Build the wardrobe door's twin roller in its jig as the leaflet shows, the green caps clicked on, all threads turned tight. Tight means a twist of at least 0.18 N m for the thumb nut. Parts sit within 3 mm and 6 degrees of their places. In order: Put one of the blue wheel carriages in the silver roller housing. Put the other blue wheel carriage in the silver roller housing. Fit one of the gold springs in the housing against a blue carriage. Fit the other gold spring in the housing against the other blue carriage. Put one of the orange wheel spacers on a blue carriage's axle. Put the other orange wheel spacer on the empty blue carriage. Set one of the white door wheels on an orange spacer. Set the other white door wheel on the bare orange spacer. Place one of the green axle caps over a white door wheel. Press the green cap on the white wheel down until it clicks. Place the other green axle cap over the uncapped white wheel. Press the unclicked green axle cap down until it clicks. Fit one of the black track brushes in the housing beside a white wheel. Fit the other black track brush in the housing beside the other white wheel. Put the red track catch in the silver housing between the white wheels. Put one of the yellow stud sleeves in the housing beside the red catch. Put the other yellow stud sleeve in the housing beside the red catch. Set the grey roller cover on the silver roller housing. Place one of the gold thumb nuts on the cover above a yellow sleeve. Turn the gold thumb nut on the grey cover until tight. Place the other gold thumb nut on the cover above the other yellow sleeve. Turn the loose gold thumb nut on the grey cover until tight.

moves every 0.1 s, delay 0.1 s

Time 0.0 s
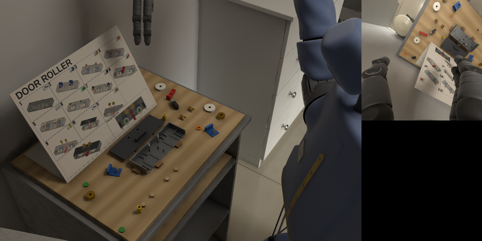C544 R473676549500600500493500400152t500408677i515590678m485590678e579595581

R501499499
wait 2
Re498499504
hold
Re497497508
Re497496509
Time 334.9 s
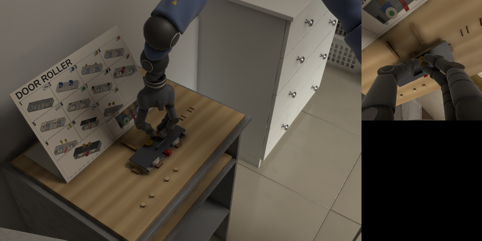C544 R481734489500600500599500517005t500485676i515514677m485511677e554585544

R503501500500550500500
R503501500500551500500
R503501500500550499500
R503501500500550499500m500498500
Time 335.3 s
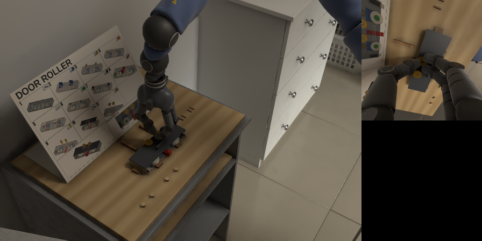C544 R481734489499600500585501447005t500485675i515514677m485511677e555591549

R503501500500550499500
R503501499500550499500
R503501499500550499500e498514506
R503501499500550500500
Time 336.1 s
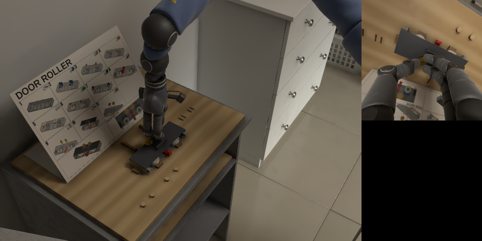C544 R482734490500600500458500409005t500485676i515513677m485511677e556602554

R502501498500550500500t500504499i500498499m500498499
R502501498499550500500t500505499i500497499m500497499
R501501499499550500500t500506498
R501501499500550500500t500507498i500496499m500496499
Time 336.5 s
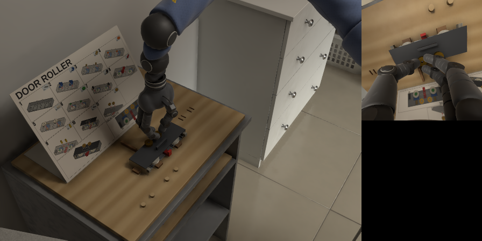C544 R482734490500600500408500460004t500485676i515513677m485511677e557606557

R501501498500550500500t500507497m500496498
R501501499499544500500t500508497i500495498m500495498
R501501499499526500500t500508497i500495498m500494498
Rt500508497m500494497
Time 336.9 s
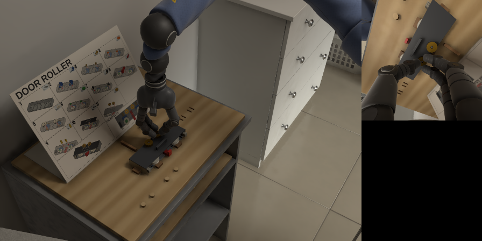C544 R482734489500600500403500524001t500488674i515512677m485511677e557609558

R501501499i500494498
hold
R501500499i500495498
R501499499t500502500i500497499m500497499
R501497499t500497501i500501500m500502500
R501495499t500495503i500503501m500504501
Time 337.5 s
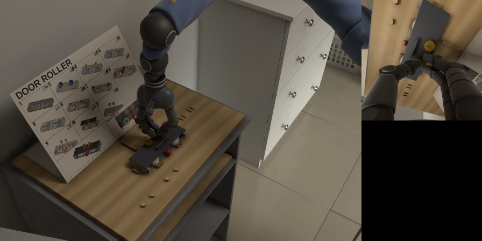C544 R482734489500600500404500526000t500489674i515512677m485511677e557609558

R501494499500495500500t500494502m500505501
R502495500501476500500
R502497500501459501500t500498500
R501499499500452501500
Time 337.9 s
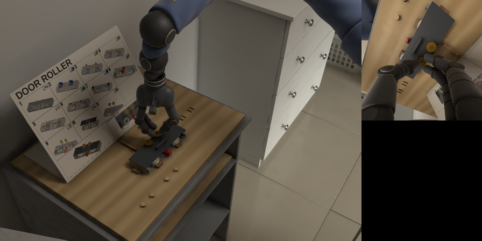C544 R482733489500600501400500495009t500483676i515514678m485515678e557607557

R501498500500452500500
R501498500500452500500
R501498499500451500500e498489494
R502499500500451500500
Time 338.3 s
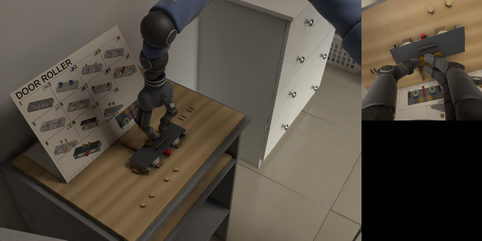C544 R482733489500600500429500430009t500483676i515514678m485515678e556603555

R502498500500451500500
R501498500500451500500
R501499499500451501500
R501499500500451501500
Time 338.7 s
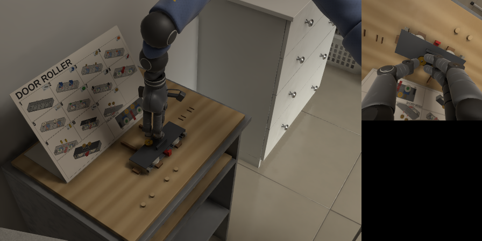C544 R482733489500600500494500400009t500483676i515514678m485515678e556598553

R502498500500452500500
R502498500500451500500
R501498499500451501500
R501498500500452501500
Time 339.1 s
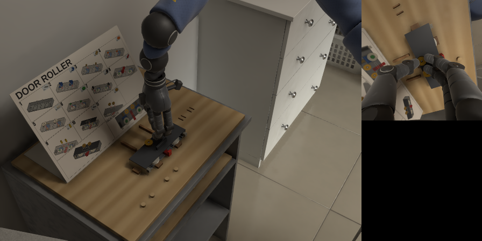C544 R482733489500600500561500421009t500483676i515514678m485515678e556593550

R501498500500452500500
R502499500501451500500
R502499499500451501500e496487489
R502498499500451500500
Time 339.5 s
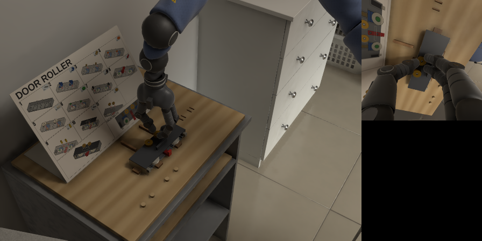C544 R482733489500600501598500481009t500483676i515514678m485515678e555587546

R501498500500451500500
R501498500500452501500
R501498500500452501500
R501498500500451500500
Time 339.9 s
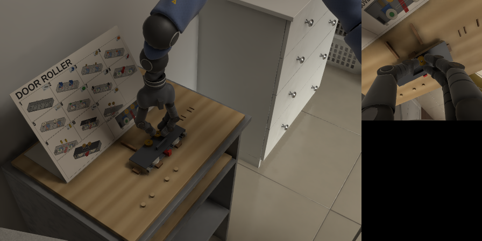C544 R482733489500600501586500551009t500483676i515514678m485515678e554581541

R501498500500451500500
R502498499500451500500
R502498500500450500500
R501498500500450500500e494487484
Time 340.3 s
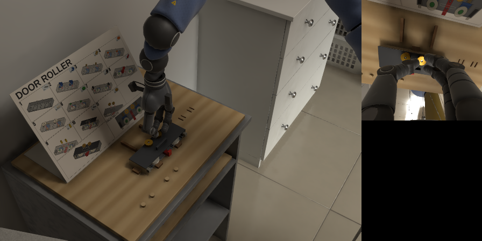C544 R482733489500600501530499595009t500483676i515514678m485515678e553574535

R501498500500449501500
R501498500500448501500
R502498500500449500500
R502499500500449500500
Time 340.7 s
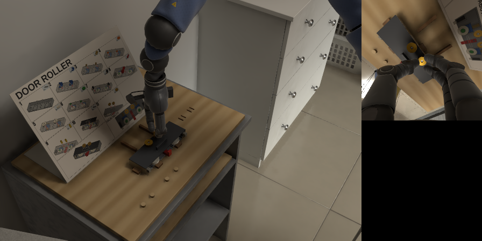C544 R482733489500600501456499590009t500483676i515514678m485515678e551568527

R501500500500457500500
R501504500500476500500
R501505500
R502503500
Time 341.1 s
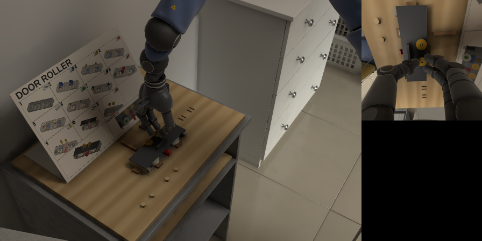C544 R482734489500600501424499565009t500483676i515515678m485515678e549566523

Rt500499501
Rt500501500i500498499m500498499
Rt500503499i500496499m500496499
R501501500500509500500
R501501500500528500500t500503499
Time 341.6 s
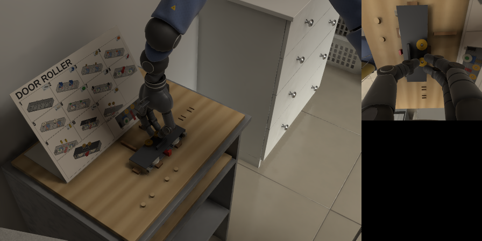C544 R482734489500600501425499566007t500484675i515514678m485514678e549566524

R501501500500544500500t500504499i500497499m500497499e500516517
R501501500500551500500i500496499m500497499
R501501500500552500500t500505498i500496498m500496498
R502501500500553500500t500506498i500495498
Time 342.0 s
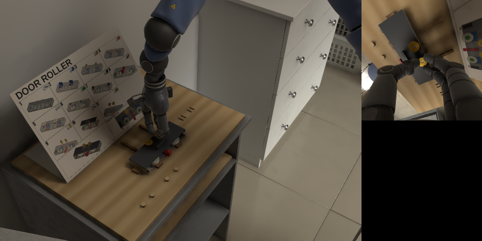C544 R482734489500600500478500597005t500485675i515513678m485513677e551572531

R502501501500552500500t500507498m500495498
R502501500500552500500i500494498
R502501500501551500500t500507498m500495498e499518513
R502502500501551500500i500494498m500494498
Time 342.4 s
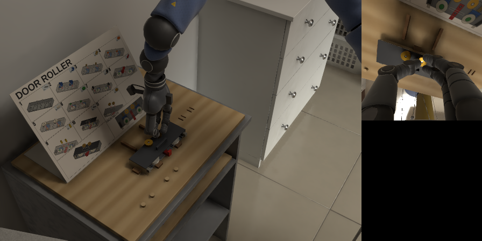C544 R482734489500600500551501586001t500489674i515512677m485512677e553578538

R502502500500550499500t500505498
R502502500500549499500
R502502500500550500500
R502502499500550500500
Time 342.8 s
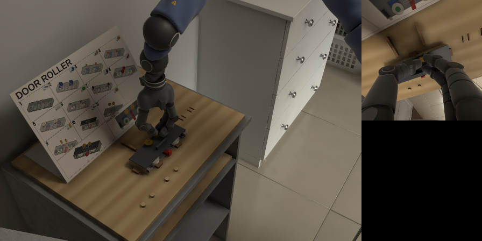C544 R482734489500600500595500531000t500489674i515511677m485512677e554585544

R502501499500550499500
R502501499500549499500e498517509
R502501499500550500500
R502501499500550500500
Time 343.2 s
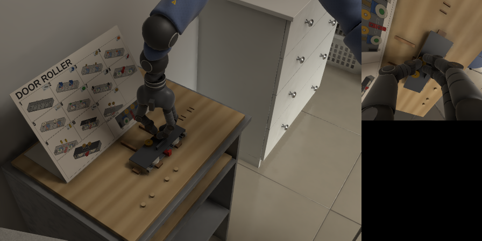C544 R482734489500600501592501460000t500489674i515511677m485512677e555590548

R502501499499550500500
R502501499499550500500
R502501499499550500500
R501501499499550499500
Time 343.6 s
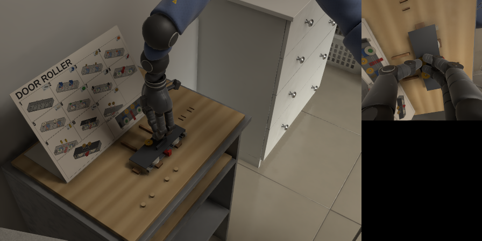C544 R482734489499600501542501409000t500489674i515511677m485512677e556596552

R501501499500550499500
R501501499500550500500e498513505
R501501499500550500500
R501501499499550500500
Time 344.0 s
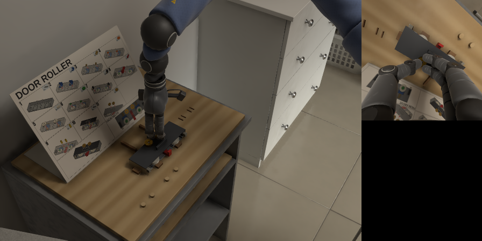C544 R482734489500600501472501404000t500489674i515511677m485512677e556601554

R501501499499550500500
R501501500500550500500
R501501500500550500500
R501501500500550501500
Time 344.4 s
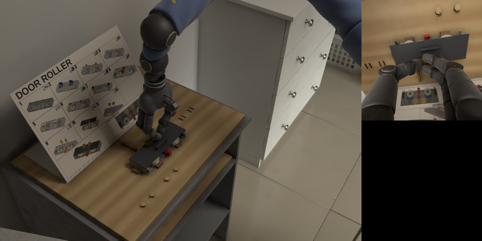C544 R482734489500600501415501447000t500489674i515511677m485511677e556606556

R501501500500550501500
R501501500500550500500
R501501500499541500500
R501501500500523500500
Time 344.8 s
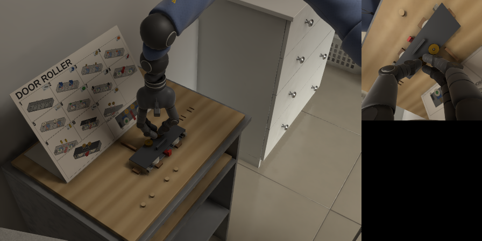C544 R482734489500600500401500515000t500489674i515511677m485511677e556609558

hold
hold
R501499500
R502497500t500503499i500496498m500497498
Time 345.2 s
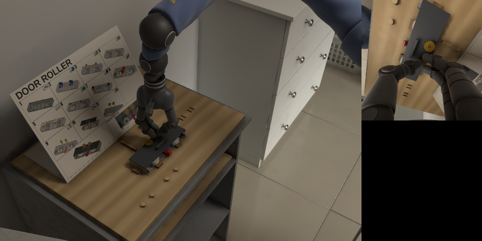C544 R482734489501600500404500526000t500489674i515511677m485511677e556610558

R502495500t500499501i500501500m500501500
R502494500500497501500t500495502i500504501m500503501
R501495500500480501500t500495502m500504501
R501497499500462500500t500496502m500503501
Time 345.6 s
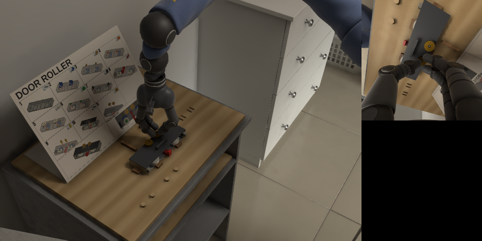C544 R482733489500600500401500514006t500485676i515513678m485513677e557608558

R501498500500454500500
R501498500500452500500
R502498500500451501500
R502498499500451501500
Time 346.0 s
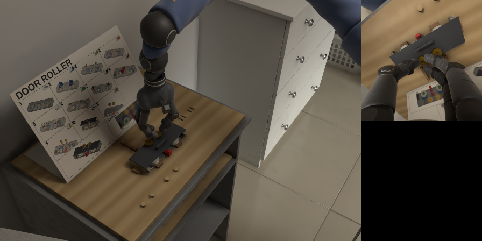C544 R482733489500600500415500447009t500483677i515515678m485514678e557605556

R501498500501451500500
R501499499501451500500
R501499500500451500500e498489494
R501498500500452500500
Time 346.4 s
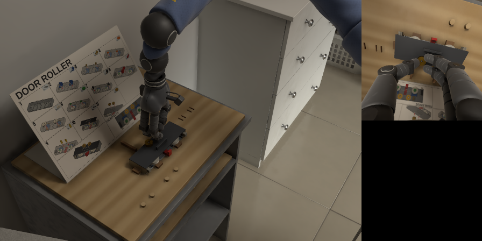C544 R482733489500600501472501404009t500483677i515515678m485514678e556600554

R501498500500451500500
R502498499500451500500
R502498500500451501500
R502498500500451501500
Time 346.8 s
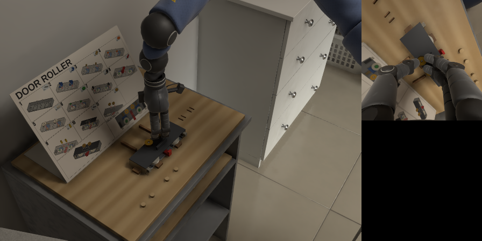C544 R482733489500600501543501410009t500483677i515515678m485514678e556595551

R501499500500451500500
R501499499500451500500
R501499499500452500500
R502498500500451500500e497486490
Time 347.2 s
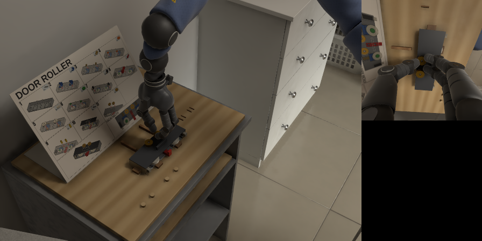C544 R482733489500600501592500460009t500483677i515515678m485514678e555590548

R502498500500451501500
R501498499500452501500
R501498500500451500500
R501498500500451500500
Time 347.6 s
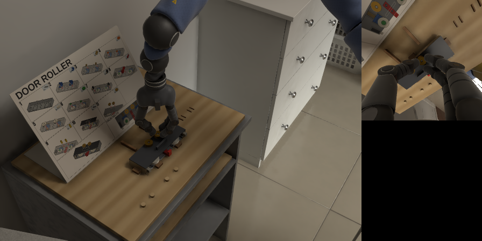C544 R482733489500600501595500531009t500483677i515515678m485514678e554583543

R502498500500451500500
R502498500500451501500
R501498499500451501500
R501498500500451500500e494487485
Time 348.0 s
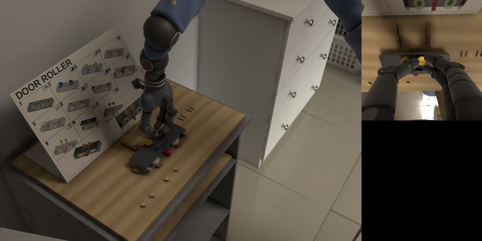C544 R482733489500600501550500587009t500483677i515515678m485514678e553577537

R501498500500450500500
R501498500500449500500
R502498500500449500500
R502499500500449500500
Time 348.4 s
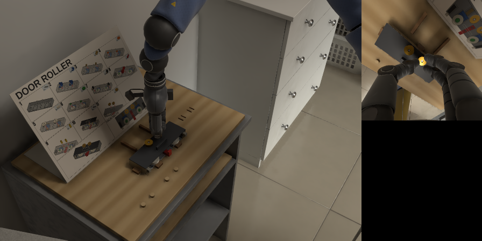C544 R482733489500600501477499597009t500483677i515515678m485514678e551570530

R501499500500449500500
R501499500500454500500
R501502500499472500500
R502505500
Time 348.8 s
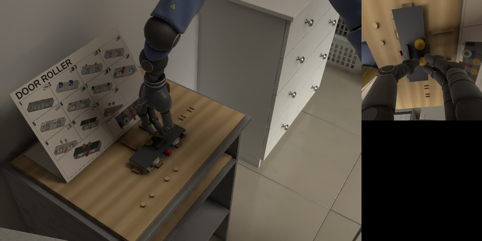C544 R482733489500600501426499568009t500483677i515515678m485514678e550566524

R502504500
hold
R501502500
hold
R501502500501505501500t500504500i500495500m500496500
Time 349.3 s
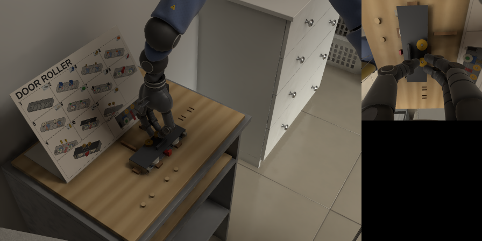C544 R482734489500600500424500565008t500484676i515515678m485515678e549566524

R501502500501523501500
R501502500500542500500i500495500m500496500
R501502501500551500500t500505500i500494500m500494500e500519518
R501503501500553500500i500494499
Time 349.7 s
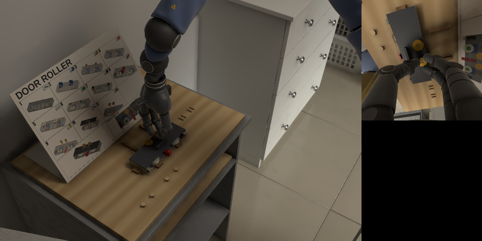C544 R482734489500600500456500590006t500485677i515513679m485513678e551570529

R502503500500553500500t500506500m500494500
R502503500500552500500t500505499m500497499
R502504500501552500500t500510496i500490496m500491496
R502504500501551500500t500517492i500485493m500485493
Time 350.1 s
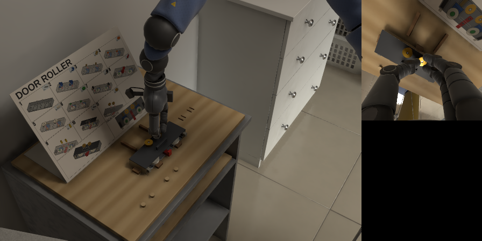C544 R482734489500600500530500595004t500486678i515512680m485513680e552577537

R502504500500550500500t500521489i500481491m500482491
R502503499500550500500t500517491m500482492e498519512
R502503499500550499500
R502503499500550499500
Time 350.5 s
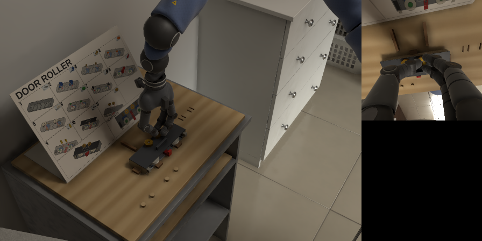C544 R482734489499600500586500551000t500489676i515510679m485512679e554583542

R502503499500550500500
R502503499500550500500
R502503499500550500500
R501503499499550500500
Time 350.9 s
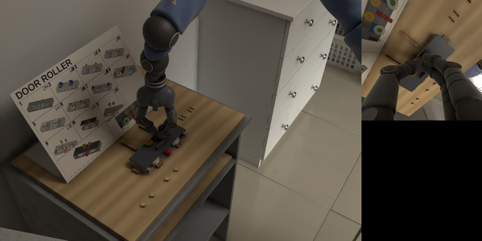C544 R482734489500600501598501481000t500489676i515510679m485512679e554589547

R501503499499550500500
R501503499500550500500
R501503499500550500500e498516507
R501503499499550500500
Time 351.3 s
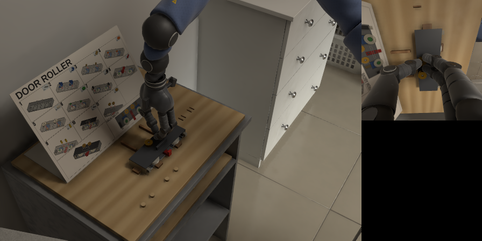C544 R482734489500600501561501421000t500489676i515510679m485512679e555595550

R501503499499550500500
R501503500500550500500
R501503500500550500500
R501503500499551500500
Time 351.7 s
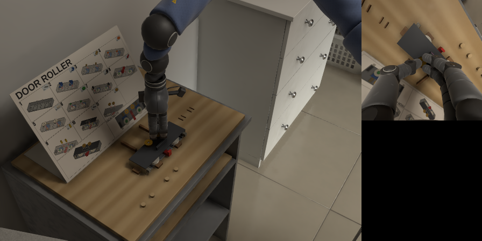C544 R482734489500600501493501400000t500489676i515510679m485512679e555600553

R501503500499551500500
R501503500500550500500
R501502500500549500500
R501502500500535500500
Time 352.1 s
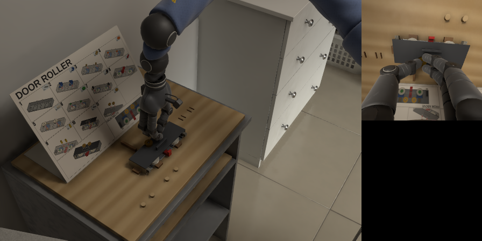C544 R482734489500600500429500429000t500489675i515510679m485513679e556605556

hold
R500502501500505501500
hold
hold
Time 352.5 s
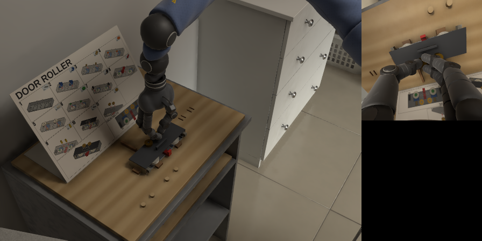C544 R482734489500600500416500445000t500490675i515508679m485514680e556606556

R500502502500522500500
R500502502500542500500
R500502502500536501500
R500503502500518501500
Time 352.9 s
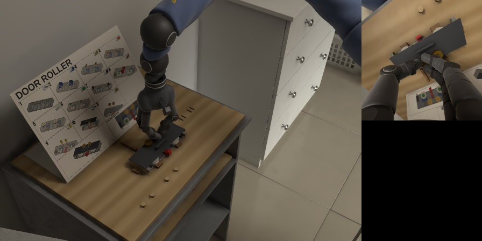C544 R482734488500600500403500477000t500490675i515506678m485514680e556608557

hold
hold
R500501503i500488494
R500498503t500510495i500495496m500487494
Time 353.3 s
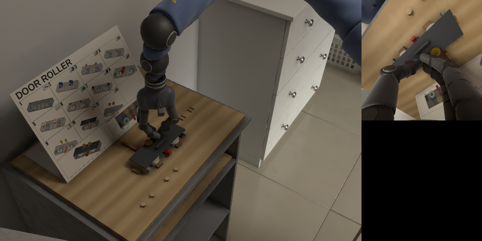C544 R482734488500600500401500484000t500490675i515505677m485514679e556608557

R501492502t500491500i500514500m500505498
R502483501500500500500t500474502i500529501m500520499
R506470498500494501500t500472502i500535501m500521499
R510462494501487501500t500476501i500525501m500522500
